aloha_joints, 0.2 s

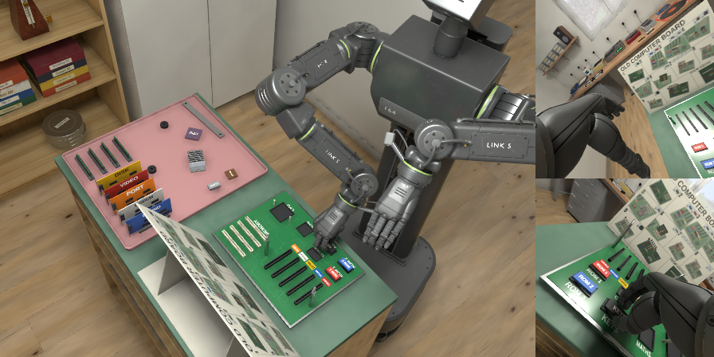R joints 98 11 -126 115 49 -77 130, 443 -17 34, 0 -2 -100, 98 -20 0, 18, tips 13 24 105, 20 54 106, 5 54 106, -8 34 54, -18 33 48. L joints 136 37 -117 111 90 -67 73, 515 113 330, 0 0 -100, -100 0 0, 81, tips 13 10 103, 18 -89 104, 3 -90 105, -11 -90 102, -24 -88 86. Torso joints 753. Base. Camera 1149 266 1202, -52 -36 -78, -61 79 4
[2.381, 0.638, -2.047, 1.935, 1.563, -1.172, 1.267, 1.00, 0.013, 0.010, 0.103, 0.018, -0.089, 0.104, 0.003, -0.090, 0.105, -0.011, -0.090, 0.102, -0.024, -0.088, 0.086, 1.709, 0.191, -2.195, 2.016, 0.847, -1.352, 2.262, 0.22, 0.013, 0.024, 0.105, 0.020, 0.054, 0.106, 0.005, 0.054, 0.106, -0.008, 0.034, 0.054, -0.018, 0.033, 0.048, 0.753, 0.000, 0.000, 0.000]

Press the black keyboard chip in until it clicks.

[2.378, 0.639, -2.050, 1.940, 1.557, -1.168, 1.273, 1.00, 0.013, 0.010, 0.103, 0.018, -0.089, 0.104, 0.003, -0.090, 0.105, -0.011, -0.090, 0.102, -0.024, -0.088, 0.086, 1.723, 0.189, -2.189, 2.026, 0.876, -1.367, 2.312, 0.08, 0.012, 0.029, 0.105, 0.020, 0.048, 0.106, 0.005, 0.049, 0.106, -0.009, 0.033, 0.055, -0.018, 0.033, 0.050, 0.756, 0.000, 0.000, 0.000]
